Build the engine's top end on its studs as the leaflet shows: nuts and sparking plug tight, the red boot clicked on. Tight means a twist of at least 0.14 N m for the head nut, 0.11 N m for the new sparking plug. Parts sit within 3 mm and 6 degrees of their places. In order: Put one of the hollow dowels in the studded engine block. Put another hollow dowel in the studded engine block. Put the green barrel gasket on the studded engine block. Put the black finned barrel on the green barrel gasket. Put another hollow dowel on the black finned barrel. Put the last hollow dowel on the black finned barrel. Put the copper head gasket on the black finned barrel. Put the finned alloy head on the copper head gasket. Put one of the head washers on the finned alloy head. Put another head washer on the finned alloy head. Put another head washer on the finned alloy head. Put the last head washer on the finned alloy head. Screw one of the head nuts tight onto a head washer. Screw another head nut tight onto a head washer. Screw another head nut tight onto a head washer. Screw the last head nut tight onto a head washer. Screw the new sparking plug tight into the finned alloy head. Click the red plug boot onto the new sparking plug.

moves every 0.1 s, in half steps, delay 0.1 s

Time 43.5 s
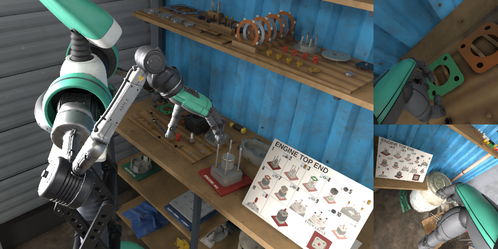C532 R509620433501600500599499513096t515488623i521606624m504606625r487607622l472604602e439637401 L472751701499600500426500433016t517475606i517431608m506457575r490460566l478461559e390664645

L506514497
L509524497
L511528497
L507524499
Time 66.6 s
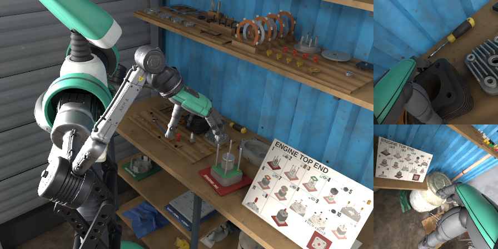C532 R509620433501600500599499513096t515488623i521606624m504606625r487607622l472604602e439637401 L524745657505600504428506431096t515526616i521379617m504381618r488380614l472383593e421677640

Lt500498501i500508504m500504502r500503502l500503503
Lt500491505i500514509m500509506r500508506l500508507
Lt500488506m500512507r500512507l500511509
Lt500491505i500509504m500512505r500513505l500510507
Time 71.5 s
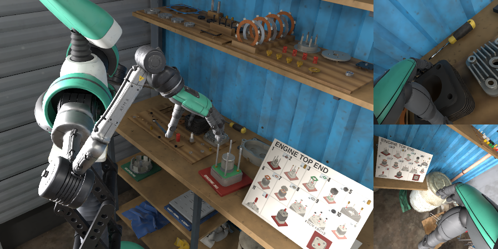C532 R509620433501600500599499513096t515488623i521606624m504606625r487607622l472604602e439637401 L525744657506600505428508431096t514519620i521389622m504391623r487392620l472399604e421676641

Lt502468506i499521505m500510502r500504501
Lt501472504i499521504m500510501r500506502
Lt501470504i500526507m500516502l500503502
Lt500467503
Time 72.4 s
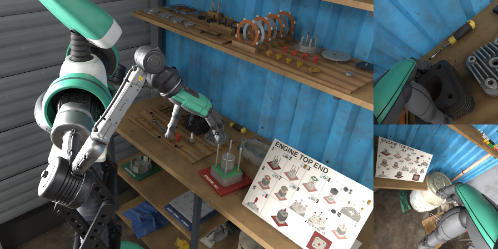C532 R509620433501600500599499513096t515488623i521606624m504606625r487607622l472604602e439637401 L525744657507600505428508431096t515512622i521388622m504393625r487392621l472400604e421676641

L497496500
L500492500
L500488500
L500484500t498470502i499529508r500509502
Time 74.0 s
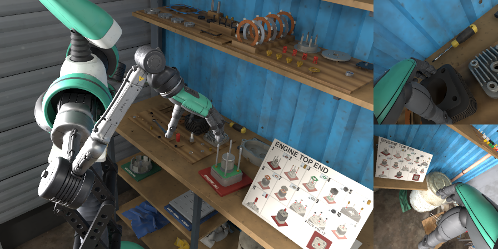C532 R509620433501600500599499513096t515488623i521606624m504606625r487607622l472604602e439637401 L525739657507600506429509431094t513512623i522404626m505403625r488400623l472407608e420674643

hold
Lt501470504i499513501m500508500
L499500501t500488503i500505501m500503500
L499500501499502501500t500501500i500499500m500499500r500499500
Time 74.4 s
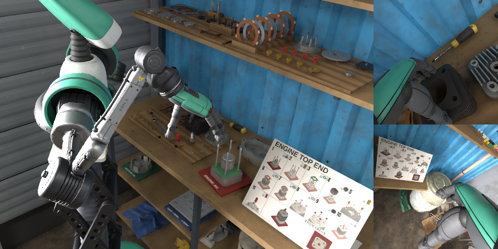C532 R509620433501600500599499513096t515488623i521606624m504606625r487607622l472604602e439637401 L525739657507600506428509431094t513512623i521404626m505403625r488401623l472407608e420674643

Li500499500m500499500r500498500l500499500
L499500501499500501500t499501499i500499500m500498500r500497500l500498499
Lt499502499i500498500m500497500r500497500l500497499
Lt499505497i500495500m500495500r500495499l500496498
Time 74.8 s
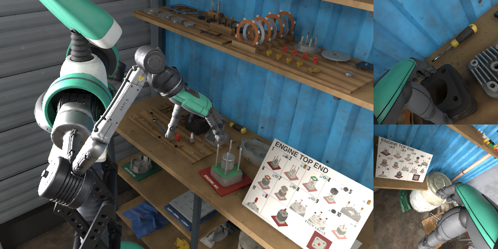C532 R509620433501600500599499513096t515488623i521606624m504606625r487607622l472604602e439637401 L525739657506600505428508431096t513515622i522402626m505401625r488399623l472407608e420674643

Lt501509495i500486495m500486496r500489495l500492496
Lt502512492i500485492m500482492r500483491l500483490
Lt502512491i500484490r500488493l499479486
Lt500506495m499490494r500491494
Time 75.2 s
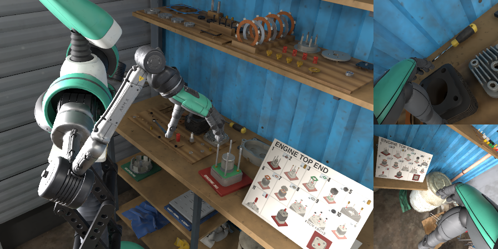C532 R509620433501600500599499513096t515488623i521606624m504606625r487607622l472604602e439637401 L524739657506600505428508431096t515529613i522385618m505383618r487382615l472390598e420674643

Lt500500499l500494495
Lt500498502r500497498l500497497
hold
hold
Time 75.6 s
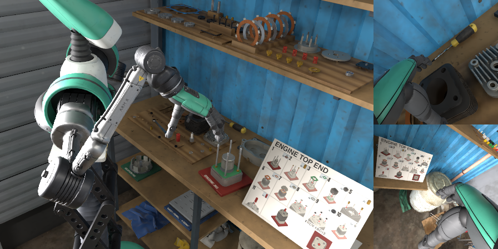C532 R509620433501600500599499513096t515488623i521606624m504606625r487607622l472604602e439637401 L524739657506600505428508431096t515529613i522379614m504378615r487378612l472383592e420674643

L501500501t501499501
Lt501499500
L501498501
L501498501
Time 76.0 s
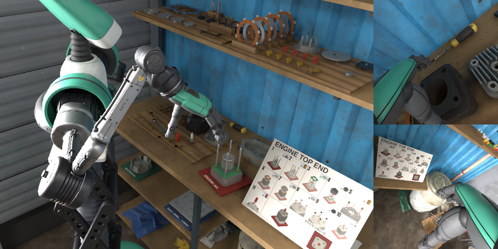C532 R509620433501600500599499513096t515488623i521606624m504606625r487607622l472604602e439637401 L525739657506600505428508431096t516527614i522379614m504378615r487378612l472383592e420674643

hold
L501500501
L501500501
L501500501
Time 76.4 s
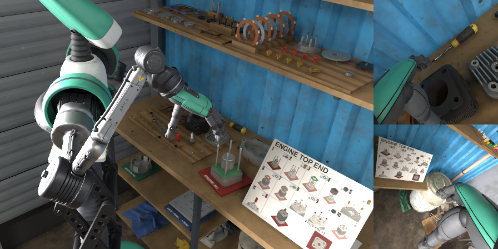C532 R509620433501600500599499513096t515488623i521606624m504606625r487607622l472604602e439637401 L525739658506600505428508431096t515527614i522379614m504378615r487378612l472383592e420674643

L501500501
hold
L501500501
hold
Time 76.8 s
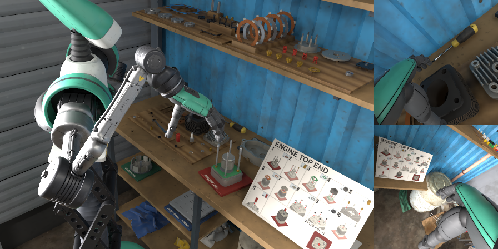C532 R509620433501600500599499513096t515488623i521606624m504606625r487607622l472604602e439637401 L525739658506600505428508431096t515527614i522379614m504378615r487378612l472383592e421674643

L500504503499502499500
L499510501497506497500
L499516501496510496500
L499520501496512496500
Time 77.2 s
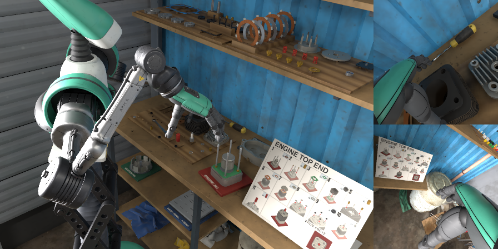C532 R509620433501600500599499513096t515488623i521606624m504606625r487607622l472604602e439637401 L525741658508600503426508434096t515527614i522379614m504378615r487378612l472383592e420674643

L500520503496510496500
L499516501496508496500
hold
L500502500
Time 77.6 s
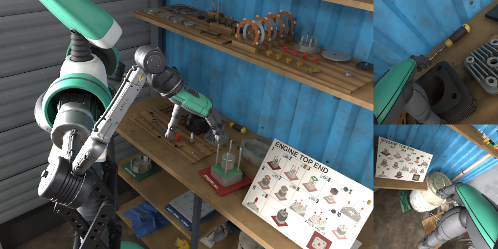C532 R509620433501600500599499513096t515488623i521606624m504606625r487607622l472604602e439637401 L525745658510599500422508438096t515528614i522379614m504378615r487378612l472383592e419674643

hold
hold
L496500493i499501501m500501501r500502501l500502502
L493500487i499506505m500507505r500508505l500508506
Li500511508m500512508r500512508l500512509
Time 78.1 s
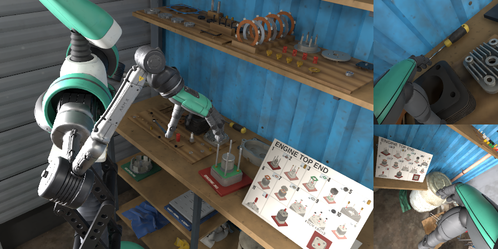C532 R509620433501600500599499513096t515488623i521606624m504606625r487607622l472604602e439637401 L525745657510599500422508438096t515528614i521380615m504378616r487379613l472384594e419674643

L497500497i500513508m500512508r500511507l500511508
Li500514506m500512505r500512505l500510506
Li500503501m500512503r500512502l500508505
Lt500499500i500505502m500501500r500505501l500501501
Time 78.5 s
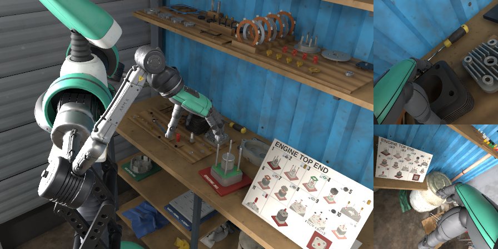C532 R509620433501600500599499513096t515488623i521606624m504606625r487607622l472604602e439637401 L525744657511599500422509438096t515527614i521388622m504393624r487394621l472399604e418674643

Lt500492504i500509504m501500500r500502501
Lt501481508i500516506m500504501r500504501
L496502496t502469509i499524506m500509501r500506501
Lt502470507i499526506m500510501r500506501
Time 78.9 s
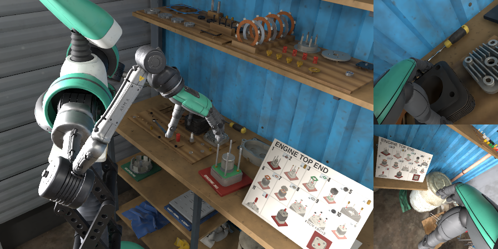C532 R509620433501600500599499513096t515488623i521606624m504606625r487607622l472604602e439637401 L525744657511599500422509438096t515516620i521390622m504394625r487396621l472399604e418673643

Lt501471505i499528506m500512501r500508502l500501500
Lt501474504i499529507m500513502
L497506497500498500500
Li499530507m500514501
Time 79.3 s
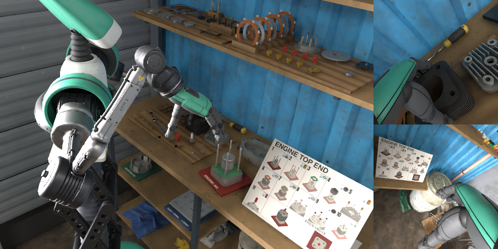C532 R509620433501600500599499513096t515488623i521606624m504606625r487607622l472604602e439637401 L525744657511599500422508438096t515513622i521389622m504394625r487396622l473403606e418673643

hold
L499506496
L499504496
L499500496
L499496496
L499494496t500475503i499532507r501509502l499496498
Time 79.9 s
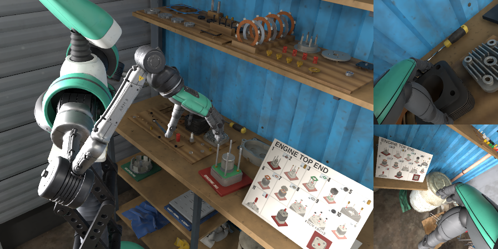C532 R509620433501600500599499513096t515488623i521606624m504606625r487607622l472604602e439637401 L524743657510599499422508438096t515513622i521388622m504393625r487395622l473403606e418673644

L500492497
Lt499476502m501515501r501509502l499497499
hold
hold
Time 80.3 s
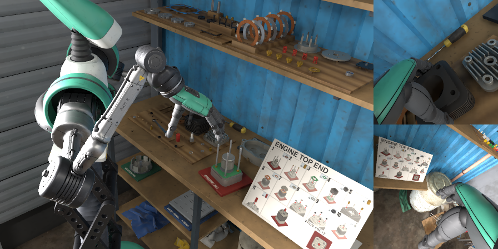C532 R509620433501600500599499513096t515488623i521606624m504606625r487607622l472604602e439637401 L524743657510599499422508438096t516513622i521388622m504393625r487394622l472401605e418673644

L503492497t498478502
L503490497
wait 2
Lt497479502i500534507
hold
L503488497
L503486497
L503484497t496480502m501516501
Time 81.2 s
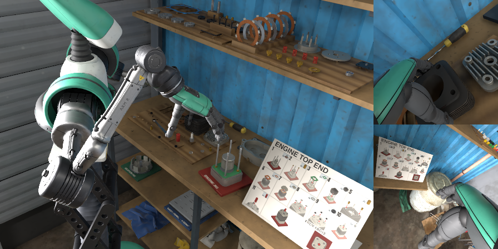C532 R509620433501600500599499513096t515488623i521606624m504606625r487607622l472604602e439637401 L524743657510599499422507438096t516513622i521388622m504392625r487394622l472400605e417673644

hold
hold
hold
hold
L501484499i500534507r501510502
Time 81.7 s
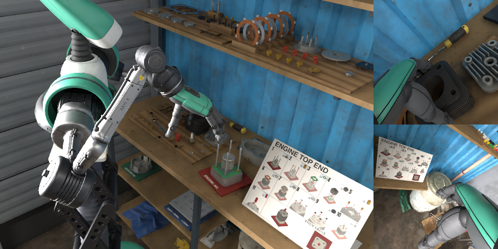C532 R509620433501600500599499513096t515488623i521606624m504606625r487607622l472604602e439637401 L524743656511599500422508437096t516513622i521389622m504392625r487394622l472400605e417673644

L500482500
hold
hold
Lm500517501r501511502
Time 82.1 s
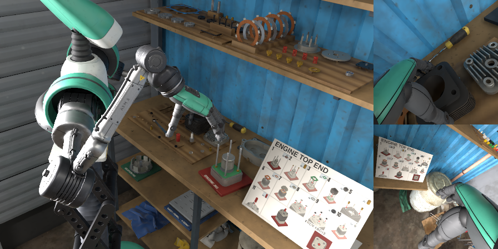C532 R509620433501600500599499513096t515488623i521606624m504606625r487607622l472604602e439637401 L525742657511599500423509437096t516513622i522390623m504392625r488394622l472400605e417672644

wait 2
L499496496
L499500496
L499504496
L500508497t497485503i500523506m501513501r501509502
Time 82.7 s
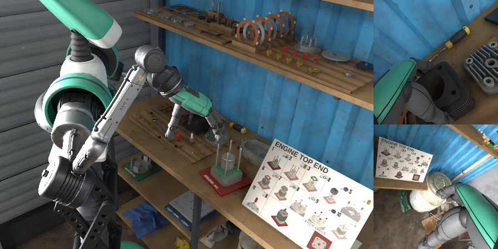C532 R509620433501600500599499513096t515488623i521606624m504606625r487607622l472604602e439637401 L524742657512599500423510437096t516513622i521390623m504393625r487394622l472400605e417673643

L500508497t498495501i500508503m500504501r500503501
L500508497t500499500i500499500m500499500r500499500
Lt500499500i500499499m500498499r500498499l500499499
Lt500501500i501497498m500498498r501498499l500498499
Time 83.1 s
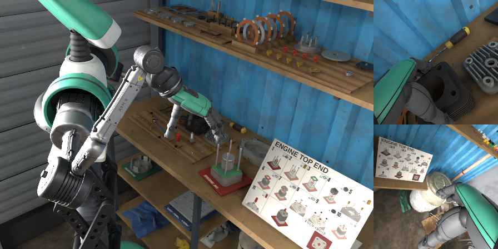C532 R509620433501600500599499513096t515488623i521606624m504606625r487607622l472604602e439637401 L525743657512599501423510437096t515515622i521389622m504391625r487393622l472400605e417673643

Lt501501500i501495497m500497498r500497499l500497499
Lt501503499i501492495m500495497r500494497l500494496
Lt500509495i501489491m500490494r500489493l501492495
Lt500510492i500488488m500491494l500487491
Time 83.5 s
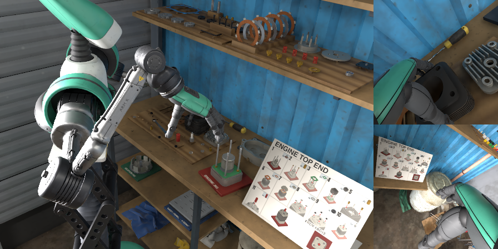C532 R509620433501600500599499513096t515488623i521606624m504606625r487607622l472604602e439637401 L525743656511599500423509437096t516521619i521382619m504385621r487386618l473395602e418673643

Lt499505495i500495494m500496497
Lt499499499i500501501r500499499
Li500505505
L497500500t500498501
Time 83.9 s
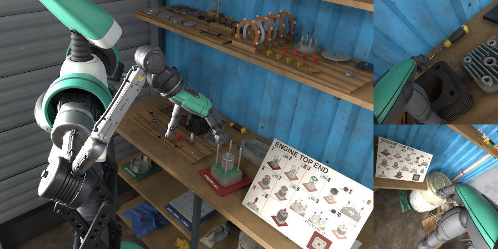C532 R509620433501600500599499513096t515488623i521606624m504606625r487607622l472604602e439637401 L525744656511599500422508437096t515525615i521378614m504381618r487381614l472386595e418673643

hold
L499500501i500501501
hold
hold
L500488500t500504498i500497498m500497498r500496498l499496496
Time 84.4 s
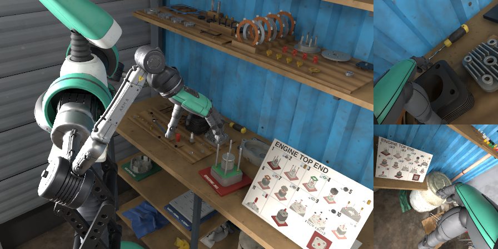C532 R509620433501600500599499513096t515488623i521606624m504606625r487607622l472604602e439637401 L524744656511599500422508437096t515524616i521382617m504381618r487381614l472386595e418673643

L500472500i500497497
L500452500r500497498
L499442499
L500446500
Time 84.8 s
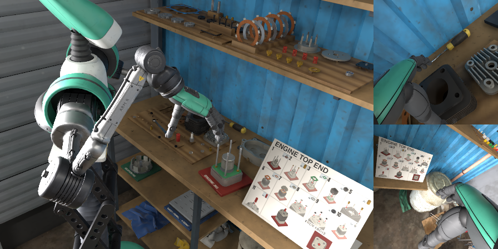C532 R509620433501600500599499513096t515488623i521606624m504606625r487607622l472604602e439637401 L524735657511599500423509437096t515528614i521379614m504378616r487378612l472385594e416669646

L500462500
L501482499
L500494500
hold
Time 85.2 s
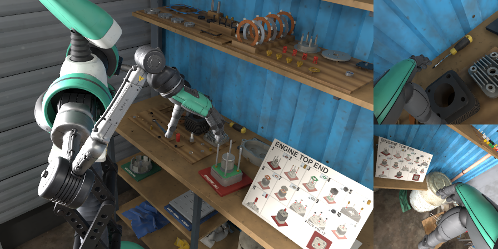C532 R509620433501600500599499513096t515488623i521606624m504606625r487607622l472604602e439637401 L524730656511599500422508437096t515528614i521379614m504378616r487378612l472384594e416667647

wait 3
L501498499
L503498500
hold
hold
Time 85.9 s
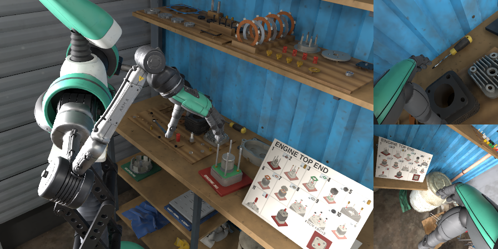C532 R509620433501600500599499513096t515488623i521606624m504606625r487607622l472604602e439637401 L524730656511599500422508437096t515528614i521379614m504378616r487378612l472384594e416667647

hold
L501498499
L503500497 B500500501
L504500493 B500500503
L506500492500502500500 B500501504
L510498490 B501502505
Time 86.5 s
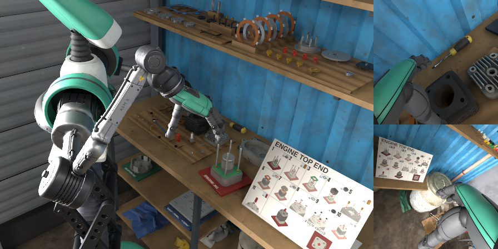C532 R509620433501600500599499513096t515488623i521606624m504606625r487607622l472604602e440637401 L524730656511599500423508437096t515528614i521379614m504378616r487378612l472384594e416668647

L513500487500504500500 B501502507
L513502485 B501501509
L516502482500504500500 B500502510
L519498477500504500500 B501502511
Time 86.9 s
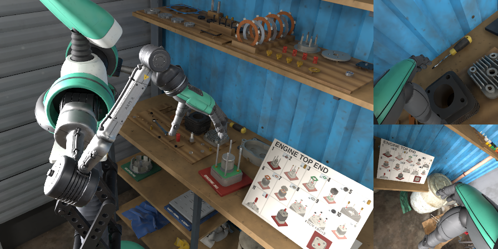C532 R512620436501600500599499515096t515488623i521606624m504606625r487607622l472604602e443637402 L525730656511599500422508437096t515528614i521379614m504378616r487378612l472384594e416669647

L521498475500506500500 B501503512
L522500474500506500500 B501503514
L526502472500506500500 B501503515
L526500469500506500500 B502503516
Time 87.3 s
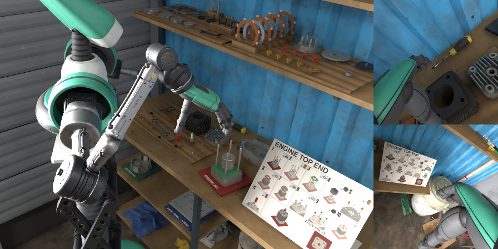C532 R515620440501600500598499519096t515488623i521606624m504606625r487607622l472604602e447637404 L525730656510599500422508438096t515528614i521379614m504378616r487378612l472384594e415672646

L528498465500506500500 B502504517
L530500464500508500500e526508491 B501504518
L532500463500508500500 B501504519
L533500461500508500500 B502504521
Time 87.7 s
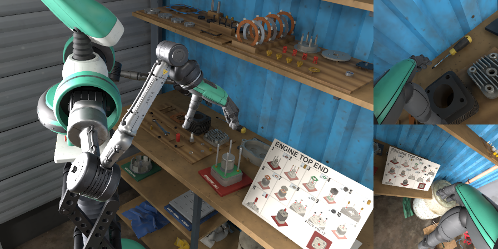C532 R520620448501600500597499524096t515488623i521606624m504606625r487607622l472604602e455637408 L525730656510599500422508438096t515528614i521379614m504378616r487378612l472384594e415675644

L534500459500508500500 B502505522
L536500458500508500500 B502505522
L537500456499510498500 B502505522
L538500454499510498500 B502504523
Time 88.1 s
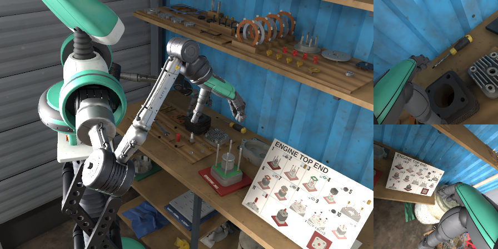C532 R525620455501600500595499530096t515488623i521606624m504606625r487607622l472604602e462637412 L525730656510600500422508437096t515528614i521379614m504378616r487378612l472384594e415678643

L539500454500510500500 B502505524
L541498452500510500500 B502505524
L540498451500510500500 B502505525
L540500450500510500500 B502505525
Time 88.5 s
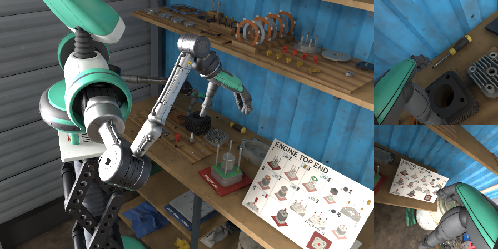C532 R530620465501600500593499536096t515488623i521606624m504606625r487607622l472604602e470637418 L525730656510599500422508438096t515528614i521379614m504378616r487378612l472384594e415680641

L541500451502510499500 B502506525
L542500452502510499500 B502506525
L542500451500510500500 B502505526
L542498450500510500500 B502505526
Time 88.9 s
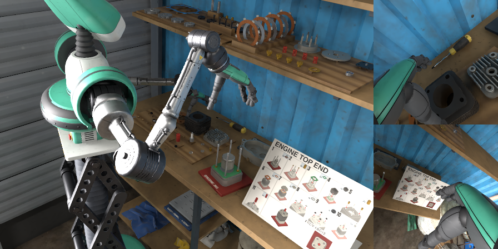C532 R535620476501600500590499543096t515488623i521606624m504606625r487607622l472604602e479637424 L525730656510599501422508438096t515528614i521379614m504378616r487378612l472384594e415682639

L542500449499510498500e535500485 B502506526
L541500451499510498500 B502506525
L540500452500510500500 B502505525
L539500452500510500500 B502505525
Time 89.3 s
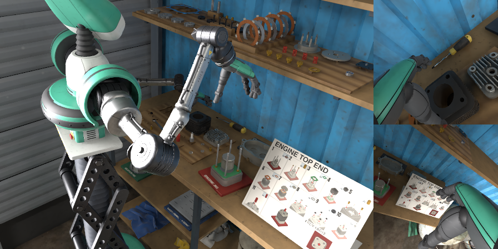C532 R539620487501600500587499550096t515488623i521606624m504606625r487607622l472604602e487637431 L525730656511599500422508438096t515528614i521379614m504378616r487378612l472384594e415683638

L539498452500510500500 B502505525
L540498453500510500500 B502505524
L539498455500510500500 B502505523
L536500457500508500500 B502505522
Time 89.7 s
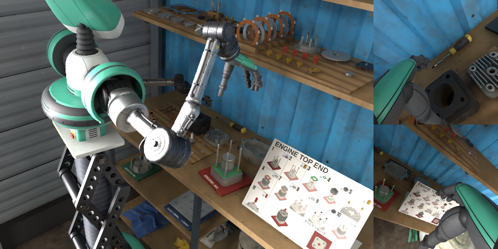C532 R543620500501600500582499557096t515488623i521606624m504606625r487607622l472604602e496637441 L525730656510599500422508438096t515528614i521379614m504378616r487378612l472384594e415683636

L535500458499508498500 B502505522
L534500459499508498500 B502504521
L533500460500508500500 B501504520
L531498461500508500500 B501504520
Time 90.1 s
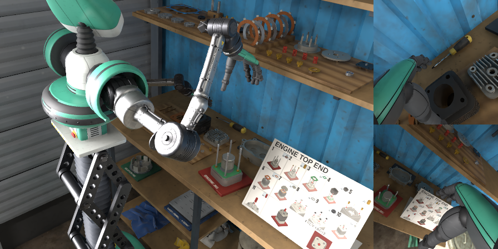C532 R545620510501600500579499562096t515488623i521606624m504606625r487607622l472604602e501637448 L525730656511599500422508438096t515528614i521379614m504378616r487378612l472384594e415683634

L530498464500508500500 B502504519
L527498467500506500500 B502504517
L526500470500506500500e521494493 B501504516
L523500473500506500500e517494495 B501503515
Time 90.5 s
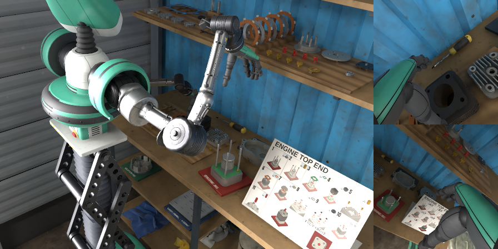C532 R546620518500600500575499566096t515488623i521606624m504606625r487607622l472604602e506637454 L525730656510599500422508437096t515528614i521379614m504378616r487378612l472384594e415682633

L521498474500506500500e519496490 B501502514
L522498474500506500500e516496489 B501503513
L518500477e515496491 B501503511
L515500481500504498500 B501502510
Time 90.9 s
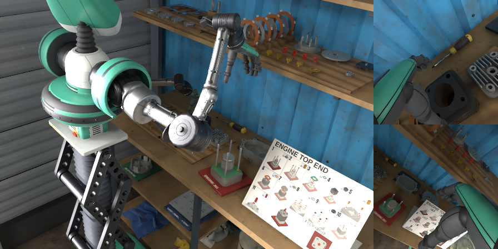C532 R546620524500600500573499569096t515488623i521606624m504606625r487607622l472604602e508637458 L525730656510599500422508438096t515528614i521379614m504378616r487378612l472384594e415681632

L514500486 B501501509
L512498486500502500500 B501501507
L511498488500502500500 B500501505
L507500491 B500501504
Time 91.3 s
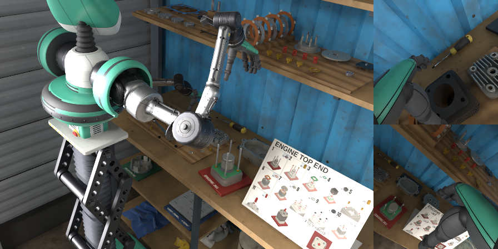C532 R547620529500600500571499571096t515488623i521606624m504606625r487607622l472604602e511637461 L525730656511599500423508437096t515528614i521379614m504378616r487378612l472384594e415680631

L503500494500502500500 B500501503
hold
hold
hold
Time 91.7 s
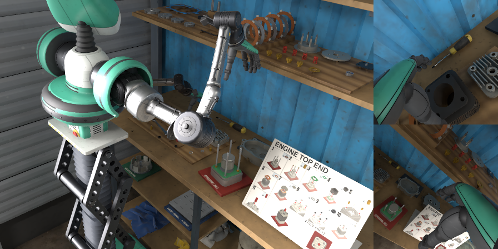C532 R547620530500600500570499571096t515488623i521606624m504606625r487607622l472604602e511637462 L525730656510599500422508438096t515528614i521379614m504378616r487378612l472384594e415680631

hold
Ri500501500
Rt500495498i500506497m500503498r500501500
Rt497487494i500514492m500510494r500506497l500503498
